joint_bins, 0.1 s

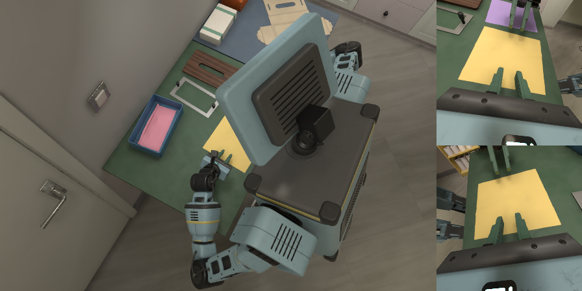R joints 9 68 -22 125 -77 46 -71, 293 -210 42, 5 80 -59, 100 -7 0, 26. L joints 39 30 -53 120 -114 56 -40, 307 -33 41, -5 -83 -56, -100 7 -1, 26. Torso joints 453. Base. Camera 158 395 1302, 15 -33 -93, -88 -47 3

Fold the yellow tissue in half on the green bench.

128 125 126 124 127 129 125 60 127 128 127 125 129 126 124 60 128 128 128 128
